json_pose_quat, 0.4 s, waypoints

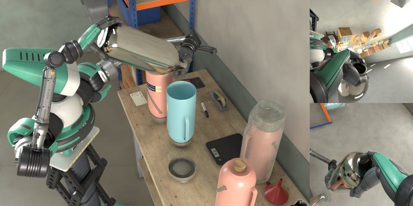R 299 49 1763, 63 61 -48, -9 67 73, 96, tips 17 -17 120, 22 116 117, 4 113 122, -12 112 119, -28 110 98. L 481 194 1608, 19 -83 52, 13 54 83, 28, tips 18 -19 123, 26 -56 123, 5 -67 125, -11 -43 55, -22 -42 51. Camera 890 -788 2393, -35 65 -67, 90 44 -4
{"right": {"position": [0.299, 0.049, 1.763], "rotation": [0.323, 0.095, 0.856, 0.393], "gripper": 0.096, "thumb": [0.017, -0.017, 0.120], "index": [0.022, 0.116, 0.117], "middle": [0.004, 0.113, 0.122], "ring": [-0.012, 0.112, 0.119], "little": [-0.028, 0.110, 0.098]}, "left": {"position": [0.481, 0.194, 1.608], "rotation": [0.871, 0.478, 0.116, -0.013], "gripper": 0.028, "thumb": [0.018, -0.019, 0.123], "index": [0.026, -0.056, 0.123], "middle": [0.005, -0.067, 0.125], "ring": [-0.011, -0.043, 0.055], "little": [-0.022, -0.042, 0.051]}}

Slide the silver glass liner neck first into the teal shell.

{"right": {"position": [0.310, 0.034, 1.770], "rotation": [0.287, 0.149, 0.879, 0.352], "thumb": [0.012, 0.009, 0.125], "index": [0.020, 0.095, 0.124], "middle": [0.006, 0.097, 0.124]}, "left": {"position": [0.478, 0.158, 1.594], "rotation": [0.871, 0.460, 0.150, -0.085], "gripper": 0.014, "thumb": [0.020, -0.052, 0.113], "index": [0.020, -0.042, 0.117], "middle": [0.005, -0.046, 0.116], "little": [-0.021, -0.042, 0.051]}}
